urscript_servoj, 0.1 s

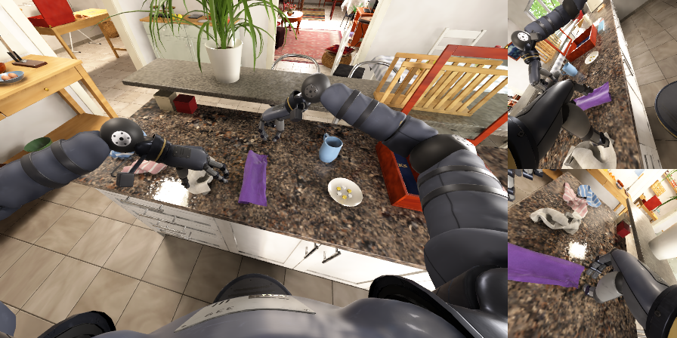R joints 75 40 -71 90 88 -63 -15, 591 -113 133, 0 1 -100, 50 87 1, 19, tips 15 30 124, 23 64 125, 6 64 125, -10 40 66, -21 39 60. L joints 70 58 -72 119 106 -56 -35, 417 106 133, 1 -15 -99, -3 99 -15, 96, tips 15 12 123, 24 -104 125, 6 -106 125, -10 -40 66, -21 -39 60. Torso joints 751. Base. Head -6 52. Camera 125 -7 545, 62 -6 -78, -10 -100 0
servoj([1.3152, 0.7010, -1.2370, 1.5666, 1.5370, -1.0972, -0.2583]) # right
rq_move(206) # right
set_thumb([0.015, 0.030, 0.124]) # right
set_index([0.023, 0.064, 0.125]) # right
set_middle([0.006, 0.064, 0.125]) # right
set_ring([-0.010, 0.040, 0.066]) # right
set_little([-0.021, 0.039, 0.060]) # right
servoj([1.2241, 1.0086, -1.2585, 2.0815, 1.8420, -0.9840, -0.6177]) # left
rq_move(0) # left
set_thumb([0.015, 0.012, 0.123]) # left
set_index([0.024, -0.104, 0.125]) # left
set_middle([0.006, -0.106, 0.125]) # left
set_ring([-0.010, -0.040, 0.066]) # left
set_little([-0.021, -0.039, 0.060]) # left
set_torso([0.751])
set_base([0.000, 0.000, 0.0000])
set_head([-0.0990, 0.9019])

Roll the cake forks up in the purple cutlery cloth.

servoj([1.3131, 0.6965, -1.2365, 1.5596, 1.5418, -1.0979, -0.2714]) # right
rq_move(180) # right
set_thumb([0.015, 0.021, 0.124]) # right
set_index([0.023, 0.073, 0.125]) # right
set_middle([0.006, 0.073, 0.125]) # right
set_little([-0.021, 0.040, 0.059]) # right
servoj([1.2284, 0.9968, -1.2630, 2.0773, 1.8351, -0.9923, -0.6153]) # left
rq_move(14) # left
set_thumb([0.015, -0.001, 0.124]) # left
set_index([0.024, -0.096, 0.125]) # left
set_middle([0.006, -0.098, 0.125]) # left
set_ring([-0.010, -0.040, 0.065]) # left
set_base([0.000, 0.000, -0.0002])
